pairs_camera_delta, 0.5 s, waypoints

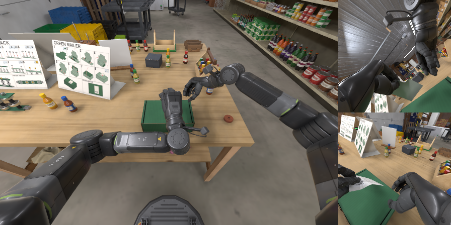R 93 -80 621, -47 71 53, -36 -70 62, 30, tips 15 24 124, 21 69 125, 4 69 125, -12 70 122, -27 72 109. L 5 -68 543, -24 -31 92, -6 95 30, 0, tips 15 -41 124, 21 -51 126, 4 -51 125, -13 -49 121, -28 -49 110. Base. Head 0 46. Camera 1381, 0 -67 -75

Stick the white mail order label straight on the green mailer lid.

R: position x=-1 y=+0 z=+0 grip=+1 thumb thumb_x=+0 thumb_y=+0 thumb_z=+0 index index_x=+0 index_y=+0 index_z=+0 middle middle_x=+0 middle_y=+0 middle_z=+0 little little_x=+0 little_y=+1 little_z=+0 | L: position x=+0 y=-1 z=+10 rotation rx=-1.6 ry=-4.0 rz=+11.7 thumb thumb_x=+3 thumb_y=-6 thumb_z=-2 index index_x=-1 index_y=+5 index_z=-2 middle middle_x=+0 middle_y=+1 middle_z=+0 ring ring_x=+1 ring_y=-1 ring_z=+0 little little_x=+0 little_y=+0 little_z=+0 | base forward=+0 left=+0 turn_left=+0.0
